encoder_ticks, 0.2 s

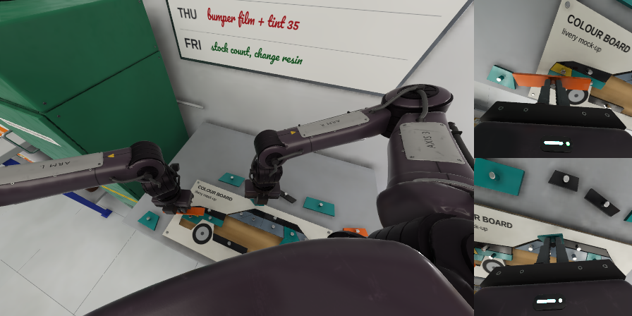R joints 92 48 -113 128 -72 -12 6, 334 -167 70, 0 0 -100, -31 -95 0, 11. L joints 90 35 -108 116 -73 -8 -31, 381 112 71, 0 -1 -100, -35 -94 0, 11. Torso joints 805. Base. Camera 127 -21 646, 58 -17 -79, -28 -96 0
3096,2591,765,3501,1228,1911,2118,11,3076,2448,816,3362,1216,1961,1691,11,805,0,0,2048

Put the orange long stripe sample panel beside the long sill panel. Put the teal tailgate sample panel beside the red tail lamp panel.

3087,2592,758,3522,1231,1896,2101,0,3079,2461,798,3398,1225,1951,1764,0,805,0,0,2048
